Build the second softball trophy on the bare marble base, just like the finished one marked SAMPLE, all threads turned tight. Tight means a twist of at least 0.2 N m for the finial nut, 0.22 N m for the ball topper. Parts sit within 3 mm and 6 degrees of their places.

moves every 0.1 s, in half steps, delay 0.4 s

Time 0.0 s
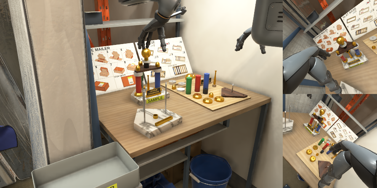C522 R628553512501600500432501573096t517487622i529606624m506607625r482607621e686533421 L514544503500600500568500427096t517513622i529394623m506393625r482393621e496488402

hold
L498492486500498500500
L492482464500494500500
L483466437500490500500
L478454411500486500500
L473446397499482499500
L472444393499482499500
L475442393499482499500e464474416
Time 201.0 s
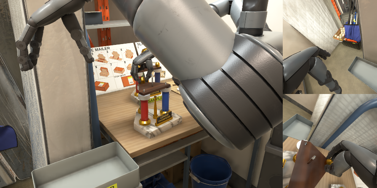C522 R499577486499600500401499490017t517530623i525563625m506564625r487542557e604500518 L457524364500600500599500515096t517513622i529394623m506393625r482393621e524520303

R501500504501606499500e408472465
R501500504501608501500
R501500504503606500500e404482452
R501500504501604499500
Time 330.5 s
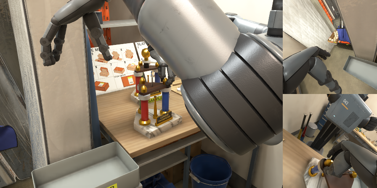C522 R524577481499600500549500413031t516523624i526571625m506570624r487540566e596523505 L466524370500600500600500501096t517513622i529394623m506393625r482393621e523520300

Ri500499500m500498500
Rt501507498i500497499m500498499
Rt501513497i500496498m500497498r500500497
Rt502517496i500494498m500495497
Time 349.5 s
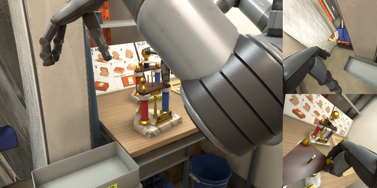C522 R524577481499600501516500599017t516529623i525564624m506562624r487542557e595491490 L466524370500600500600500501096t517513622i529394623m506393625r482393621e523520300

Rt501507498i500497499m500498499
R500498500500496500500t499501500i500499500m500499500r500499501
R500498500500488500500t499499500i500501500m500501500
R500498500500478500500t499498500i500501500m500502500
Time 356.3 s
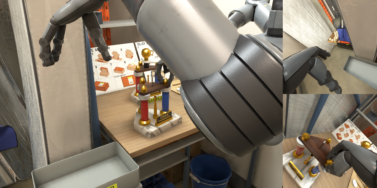C522 R524577481499600501420498559017t514529623i525563625m506564624r486542556e624507506 L466524370500600500600500501096t517513622i529394623m506393625r482393621e523520300

R500498500499508499500t506532487i499483493m500487494
R500498500499530499500t506532487i499482494
R499498501500548500500
R499498501501556501500t508532487r500500499
R500498500500558500500
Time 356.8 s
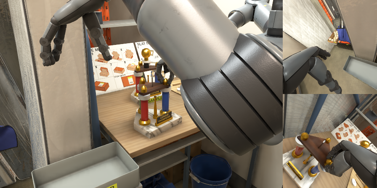C522 R524577481499600502420498560016t516530623i525563625m506562623r486542557e624507506 L466524370500600500600500501096t517513622i529394623m506393625r482393621e523520300

R501498501500558500500e445488485
R501498501500556500500t511532486m500487494
R501498501500556500500
R500498500500556500500
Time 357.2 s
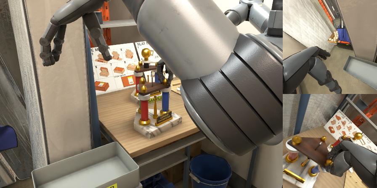C522 R524577481499600501441499581016t513530623i525562625m506562623r486542557e616506505 L466524370500600500600500501096t517513622i529394623m506393625r482393621e523520300

R499498501501556499500e448494480
R499498501501556499500t513532487i498482493m500488495
R500500500500558500500e457486474
R501498501500550500500e466478472
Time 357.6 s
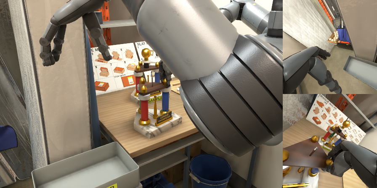C522 R524577481499600500479500598015t512530623i525562625m506562623r486542556e605504502 L466524370500600500600500501096t517513622i529394623m506393625r482393621e523520300

R503498500
R503498500499508499500
hold
Rt512533486m500486494
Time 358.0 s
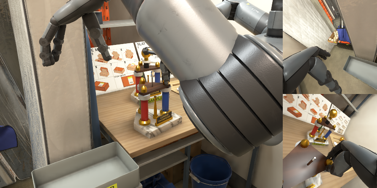C522 R524578481500600501521499598015t513530623i525562625m506562624r486542556e595503498 L466524370500600500600500501096t517513622i529394623m506393625r482393621e523520300

Rt508521494i499490497m500492497
Rt501504499i500498499m500498499
Rt500499500i500501500m500501500
Rt500499500i500501500m500501500
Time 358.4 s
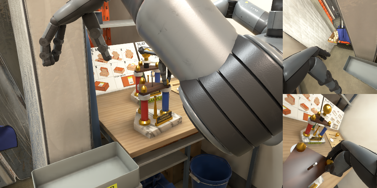C522 R523578481500600501532499595015t514530623i525561625m506562624r486542556e592501495 L466524370500600500600500501096t517513622i529394623m506393625r482393621e523520300

Rt500499500i500501500m500502500
Rt500499500i500502500m500503500
Rt501494499i501507499m500507500r500499503
Rt502488499i501514499m500512500r500498506
Rt502490500i501512500r500497507
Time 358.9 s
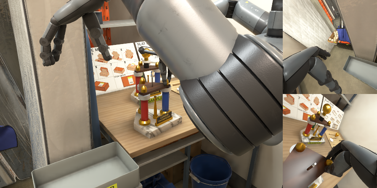C522 R524577481500600500532499595020t514527624i525564625m506564624r486542556e592501495 L466524370500600500600500501096t517513622i529394623m506393625r482393621e523520300

R499500499t501494500i501507500r500499506
Ri500501500r500500505
Rt501500500
hold
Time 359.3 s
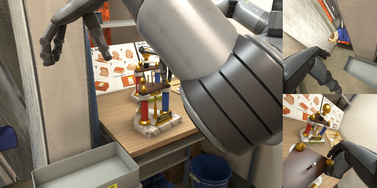C522 R524577481500600500532500595038t516519623i526574624m506573624r487541560e592501495 L466524370500600500600500501096t517513622i529394623m506393625r482393621e523520300

hold
R503492500
R501470501e510478493
R507450507e520456484
R516440518e537452487
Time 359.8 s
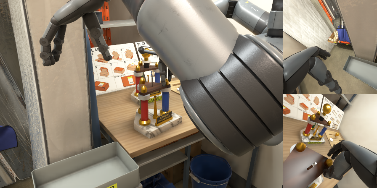C522 R524577481500600500532500595045t517516623i526577624m506577624r487540566e592501495 L466524370500600500600500501096t517513622i529394623m506393625r482393621e523520300

R533452532e552470504
R550482554e569492521
R566512572500498500500e579508530
R575532581e589518532
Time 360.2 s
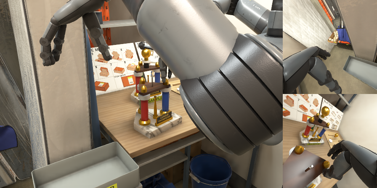C522 R524572481500600500532500595045t517516623i526577624m506577624r487540566e594496494 L466524370500600500600500501096t517513622i529394623m506393625r482393621e523520300

R579538585e592524529
R579542585501498499500e592530524
R579542585e594532517
R579542585503498500500e594540511
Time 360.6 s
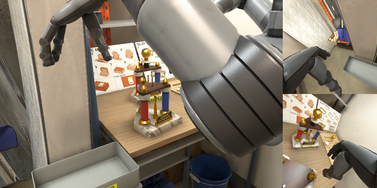C522 R532566490500600500532500595045t517516623i526577624m506577624r487540566e609494497 L466524370500600500600500501096t517513622i529394623m506393625r482393621e523520300

R579540585
R580542584
R579542585501498499500
R577540584
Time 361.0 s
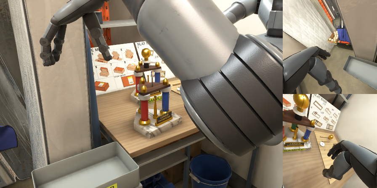C522 R552576511501600501530499595044t517516623i526577624m506577624r487540566e629500502 L466524370500600500600500501096t517513622i529394623m506393625r482393621e523520300

R579540585
R577542584501498501500
R570548579e539516483
R558560563
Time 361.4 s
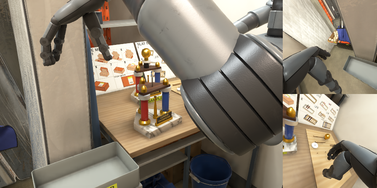C522 R567584527501600501529498596044t517516623i526577624m506577624r487540566e648508502 L466524370500600500600500501096t517513622i529394623m506393625r482393621e523520300

R537566543503500500500
R518562522
R504544507
R500520500
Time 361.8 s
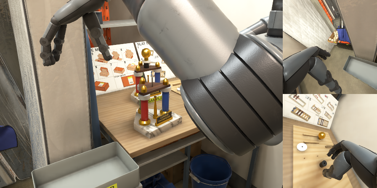C522 R586595548501600502528498596044t517516623i526577624m506577624r487540566e660514497 L466524370500600500600500501096t517513622i529394623m506393625r482393621e523520300

hold
hold
R500500500
hold
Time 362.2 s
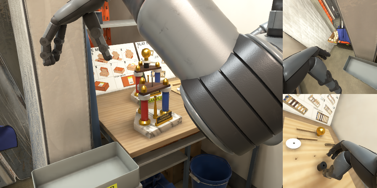C522 R592607554501600503527497596044t517516623i526577624m506577624r487540566e659517499 L466524370500600500600500501096t517513622i529394623m506393625r482393621e523520300

R500518500
R500536500
R500546500
R501542501
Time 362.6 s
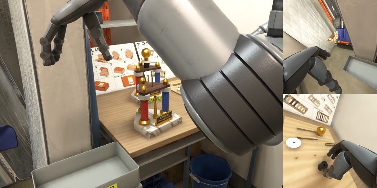C522 R592608554501600503527497596044t517516623i526577624m506577624r487540566e659517499 L466524370500600500600500501096t517513622i529394623m506393625r482393621e523520300

R500528500
hold
hold
R501498499
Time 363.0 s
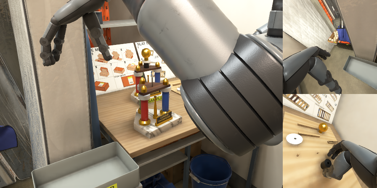C522 R592615554501600503527497596044t517516623i526577624m506577624r487540566e657519501 L466524370500600500600500501096t517513622i529394623m506393625r482393621e523520300

Rt500502500i500499500m500499500
Rt500505500i500496500m500496500
hold
Rt500504500i500496500m500496500
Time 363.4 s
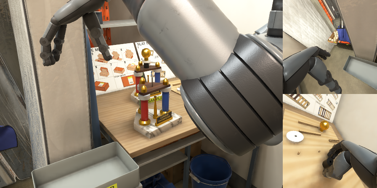C522 R592618554501600503527497596044t517516623i526577624m506577624r487540566e655520502 L466524370500600500600500501096t517513622i529394623m506393625r482393621e523520300

Rt500503500i500496500m500496500
Rt500503500i500496500m500496500
Rt500503500i500496500m500496500
Rt500503500i500496500m500496500
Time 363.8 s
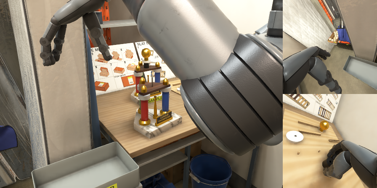C522 R592618554501600503527497596037t517520623i526574624m506573624r487540566e656520502 L466524370500600500600500501096t517513622i529394623m506393625r482393621e523520300

Rt500503500i500496500m500496500
Rt500503500i500496500m500496500
Rt500504500i500496500m500496500
Rt500499500i500501500m500496500
Rt500505499i500499499m500499499
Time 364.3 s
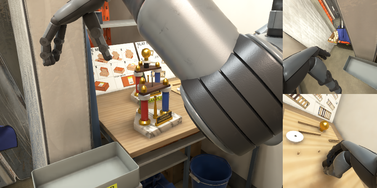C522 R592617554501600503527497596029t517523623i526569624m506569624r487540566e656520502 L466524370500600500600500501096t517513622i529394623m506393625r482393621e523520300

Rt501512497i500495499m500496498r500500498
Rt501515497i499494499m500496498r500500497
R489486494500498500500t501512497
R475468485500496500500i499493498m500494498r500500497
R448454467500492500500r500500497
R420446449500488500500
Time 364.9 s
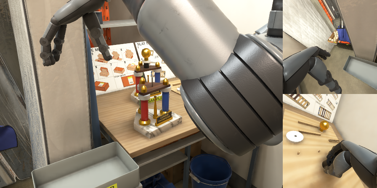C522 R592617554501600503527497596023t517526623i525566624m506565624r487540566e656520502 L466524370500600500600500501096t517513622i529394623m506393625r482393621e523520300

R405442438500484500500t501512497m500493498r500500497e457476512
R401440437500484500500m500494498
R402440435499484499500r500501497
R405442433499484499500t501514497m500493498
